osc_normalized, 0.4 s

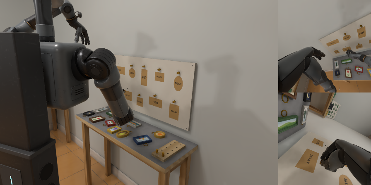R 720 -23 225, 93 -32 -20, 35 93 14, 0, tips 16 40 123, 24 57 125, 6 55 124, -14 43 56. L 503 168 585, 0 0 -100, -100 0 0, 96, tips 17 13 122, 29 -106 123, 6 -107 125, -18 -107 121. Base. Camera -539 -595 596, 91 32 -26, 34 -94 2

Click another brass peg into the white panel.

[0.151, 0.090, 0.037, -0.255, -0.206, 0.014, 0.99, -0.011, -0.048, 0.043, 0.000, 0.034, 0.022, 0.000, 0.029, 0.016, 0.000, 0.000, 0.000, 0.000, 0.000, 0.000, 0.000, 0.000, 0.000, -1.00, 0.000, 0.000, 0.000, 0.000, 0.000, 0.000, 0.000, 0.000, 0.000, 0.000, 0.000, 0.000, 0.000, 0.000, 0.000]
